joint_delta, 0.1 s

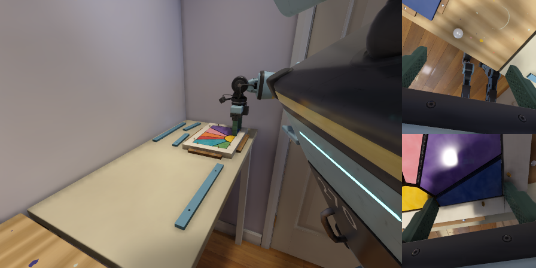R joints 123 124 -91 116 -91 92 10, 211 -616 36, 0 0 -100, -30 -95 0, 91. L joints 152 36 -95 86 -65 105 -128, 523 207 272, 0 0 -100, 0 -100 0, 110. Torso joints 352. Base. Camera 306 192 336, 9 -92 -37, -100 -9 -1

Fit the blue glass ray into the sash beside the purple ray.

R500500500501500500501511 B500500500
